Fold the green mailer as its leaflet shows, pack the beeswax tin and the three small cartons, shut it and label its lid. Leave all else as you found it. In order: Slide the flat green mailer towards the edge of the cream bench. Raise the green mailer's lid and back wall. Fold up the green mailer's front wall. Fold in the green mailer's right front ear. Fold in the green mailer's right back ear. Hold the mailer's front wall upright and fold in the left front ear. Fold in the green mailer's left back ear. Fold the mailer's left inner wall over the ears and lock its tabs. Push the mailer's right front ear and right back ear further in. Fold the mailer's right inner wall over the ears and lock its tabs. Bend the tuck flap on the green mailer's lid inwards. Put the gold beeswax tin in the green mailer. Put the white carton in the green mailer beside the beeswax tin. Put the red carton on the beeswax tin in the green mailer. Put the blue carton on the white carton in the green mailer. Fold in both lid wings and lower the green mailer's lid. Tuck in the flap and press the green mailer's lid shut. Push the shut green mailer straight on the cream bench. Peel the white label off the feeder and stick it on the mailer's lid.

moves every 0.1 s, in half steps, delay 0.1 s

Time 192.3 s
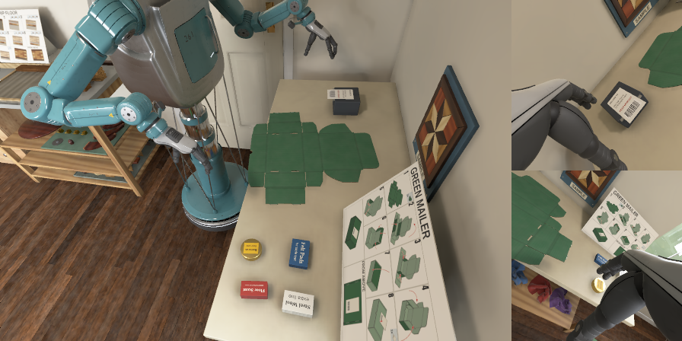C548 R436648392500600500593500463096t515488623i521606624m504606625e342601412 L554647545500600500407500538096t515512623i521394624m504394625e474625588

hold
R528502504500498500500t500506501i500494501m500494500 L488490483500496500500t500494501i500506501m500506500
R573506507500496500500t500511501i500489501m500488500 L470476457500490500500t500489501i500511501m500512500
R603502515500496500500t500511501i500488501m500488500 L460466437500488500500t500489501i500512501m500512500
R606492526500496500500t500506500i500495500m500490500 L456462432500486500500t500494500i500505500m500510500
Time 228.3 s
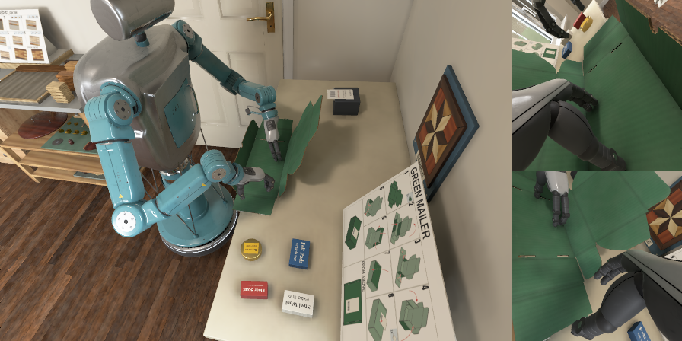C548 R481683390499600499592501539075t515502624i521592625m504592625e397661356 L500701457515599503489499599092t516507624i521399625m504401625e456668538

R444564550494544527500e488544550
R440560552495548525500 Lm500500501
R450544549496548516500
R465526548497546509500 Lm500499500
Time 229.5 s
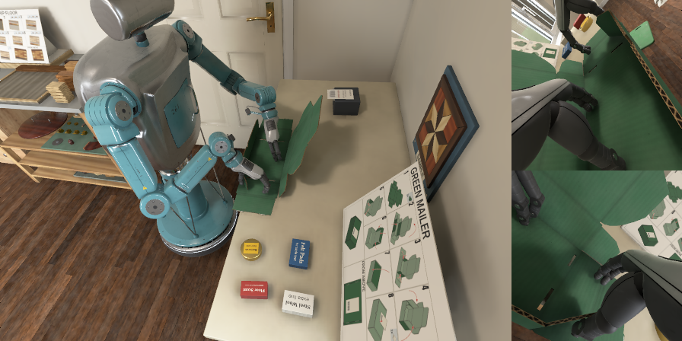C548 R482698410495600502594505466076t515501624i521592625m504592625e404676383 L500701457515599503489499599092t516507624i521399625m504401625e456668538

R535506567498492492500t501501500
R516508573499488496500
R506508575499488498500e527496519 Li503518503
R503508570500488500500e530492510
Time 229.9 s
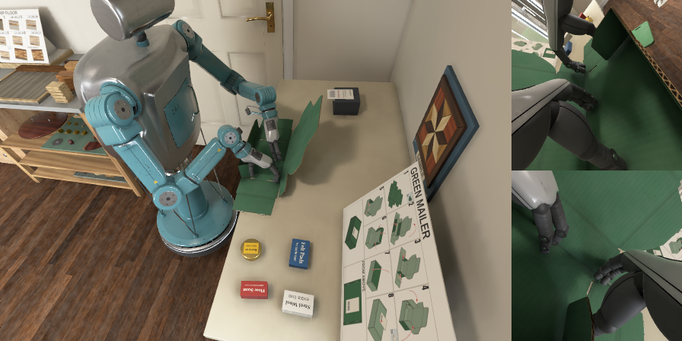C548 R488699424500600500596500473075t515502624i521592625m504592625e410676390 L500701457515599503489499599092t516507624i521399625m504400625e456668538

R494504514500492500500e503496491
R482498447e469500461
R475492405501496502500t501500500e452494433
R477490396502494501500e450484419 Li503519502
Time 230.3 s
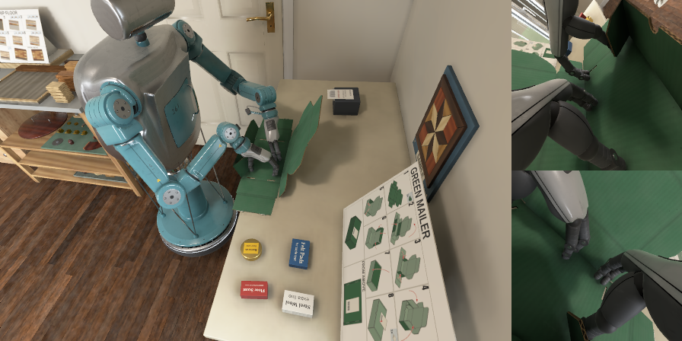C548 R485699422500600500597500477074t515503624i521592625m504592625e406675383 L500701457515599503489499599092t516507624i521399625m504399625e456668538

R483486396508480500500t500499500
R487482395513464500500 Lm500501500
R489480397517454501500
R493478402519452500500
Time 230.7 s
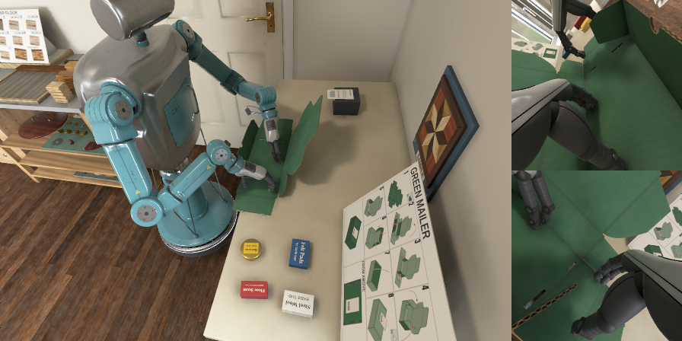C548 R481695401499600506600501496075t516502624i521592625m504592625e395666361 L500701457515599503489499599092t516507624i521400625m504399625e456668538

R498484432512468498500
R502492472506488498500
R501500498
Li503518503
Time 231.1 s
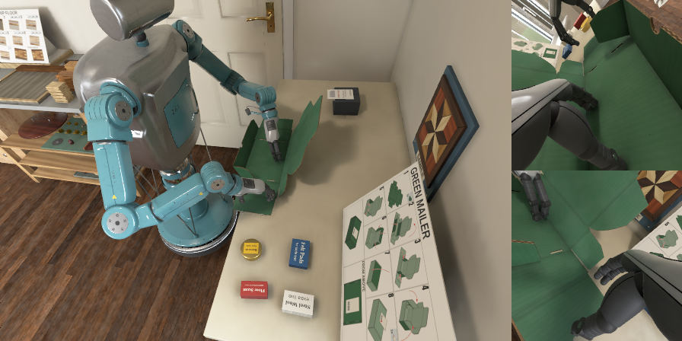C548 R481693390498599513599500516075t515502624i521592625m504592625e392659352 L500701457515599503489499599092t516507624i521400625m504400625e456668538

hold
hold
R547516490514488504500 Li502519503
R590526485527478506500
R591524510525480507500
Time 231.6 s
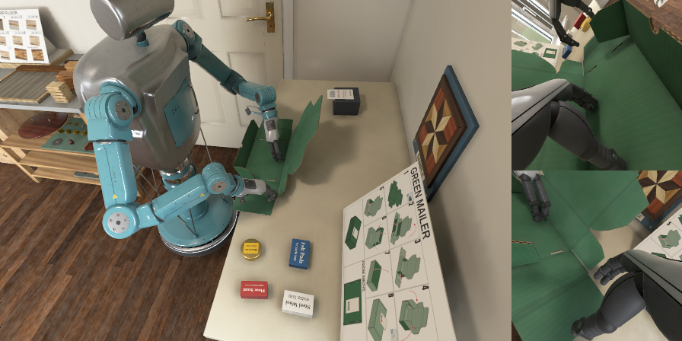C548 R486695388495598520598501521075t515502624i521592625m504592625e400659354 L500701457515599503489499599092t516507624i521399625m504400625e456668538

R562516544516486504500
R510510553
R466508554
R438508559496508499500i502502500 Li503508501
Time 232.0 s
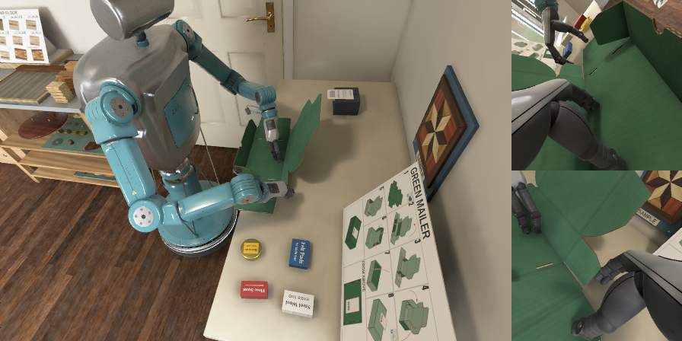C548 R495697395492596528596500528074t515502624i518590625m504592625e405661358 L500701457515599503489499599086t516507624i521410628m504400625e456668539

R431508569489516499500i503503500 Li503502500
R436510586482524501500i504504500 Li503496500
R454510598477532501500t500498500i506508500m500502500 Li503492499
R484504584479534498500t500493500i505511499m500507500 Li504490499
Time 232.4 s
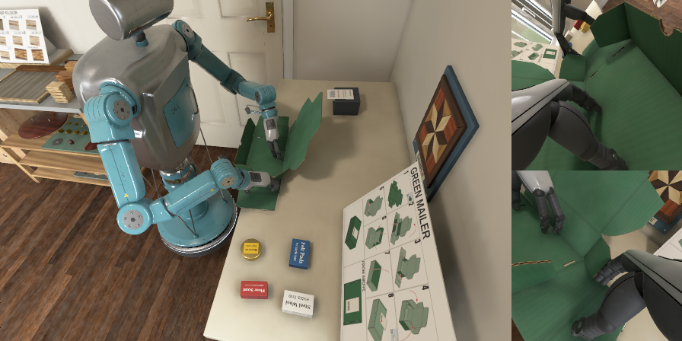C548 R482698409497598520599501513075t515502624i520592625m504592625e397668365 L500700458515599503489498599084t516507624i521415628m504400625e456667539

R503504572481530500500i505510499 Li504488498
R516504566484526501500i503508499 Li504487498
R524504566486526502500 Li503484498
R528506565486524502500i500502500 Li503483497
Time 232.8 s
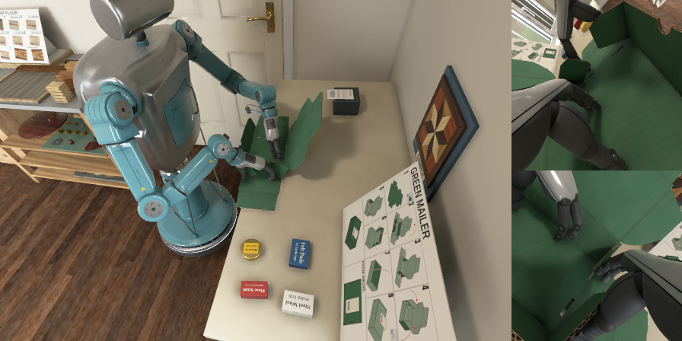C548 R483699424500600507600501490091t515495624i524602625m504598625e405675382 L500700458515599504489498599086t516507624i522412627m504400625e456667539

R527504554487522500500t501504500i499496500m500497500 Li503481496
R509490503492514500500t503505500i498493501m500495500 Li503478495
R492476446t502504500i498494500 Li503477494
R480472414501492496500t501501500i498498500m500499500 Li503476494
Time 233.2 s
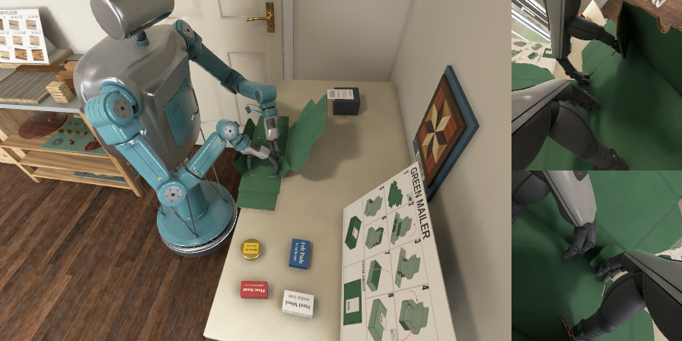C548 R486698428500600500597500478082t515500624i522597625m504595625e409676388 L499701459514599504490498599092t516507624i522399626m504400625e456668539

R474474410501480491500t501511501i499492501m500496500 Li501494497
R472478415500470487500t501500500i500498500m500499500 Li500499499m501496502
R470484417499462484500t500499500 Li499504501
R471486419500458481500 Li498510503m501496503
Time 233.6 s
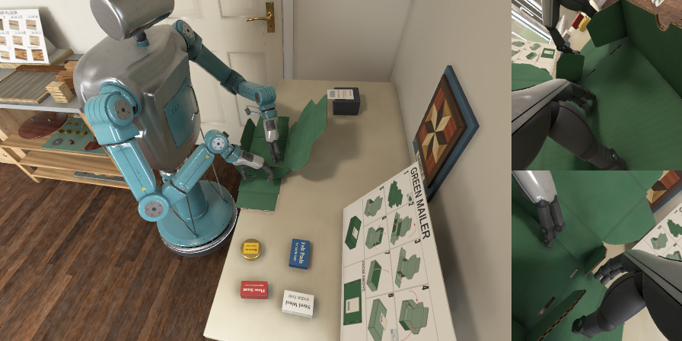C548 R480692410507600501600493494073t516505625i521592626m504592625e395670367 L499702458515599504490498599096t516506624i524389622m503402623e456668539

R474486420502458480500 Li497510503m501495503
R475484420503458482500 Li498509503m501494503
R477486425501460483500 Li498508503
R487490452501476489500 Li499508502m502493502
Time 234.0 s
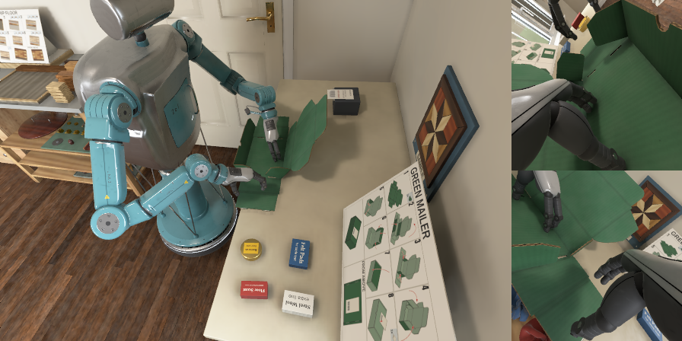C548 R474688393520598505595479525078t515501625i521594625m504593625e378649345 L499701458515599504490498599092t516506624i521396624m503403625e455668539

Li499508502m502492502
Li500508502m502491502
Lm502490501
R504502499500500500500
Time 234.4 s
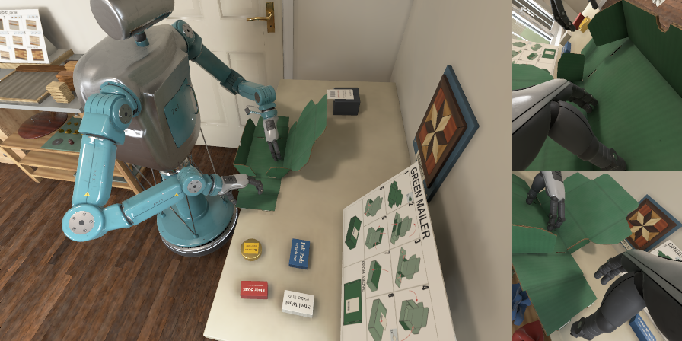C548 R473687390523597507592476531078t515501625i521594625m504593625e377645343 L499701458515599504489498599090t516507624i520400625m504403626e455668539

Li500506501m502489500
R503492518499500509500t500501500i500498500m500499500
R501476552492498523500t500505500i500495500m500498500 Lm501488500
R505464578489496533500t500501500i500498500m500499500
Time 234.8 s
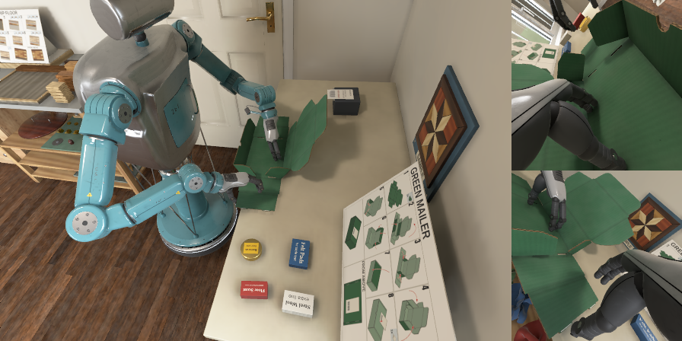C548 R473685394516599505593483532075t515502625i521592625m504592625e383648344 L499701458516599504489498599090t516507624i521400625m504403626e455668539

R508462589487496533500t500505500i500496500m500498500 Li501506501m501487499
R508468596490498528500t500498500i500502500m500501500 Lm501487499
R502480602492498521500m500501500 Lm501486499
R492490605495498516500i500502500m500501500 Li501507502
